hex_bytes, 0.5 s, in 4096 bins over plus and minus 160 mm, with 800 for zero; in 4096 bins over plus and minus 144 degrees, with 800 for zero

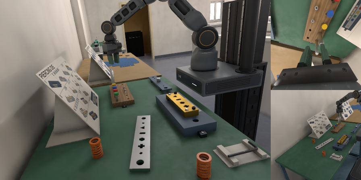R -145 181 1010, 0 100 -1, -75 0 -66, 28. Base. Camera 371, -4 34 94, 99 11 0

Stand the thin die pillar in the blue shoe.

59A7D2937800800800B43800800800
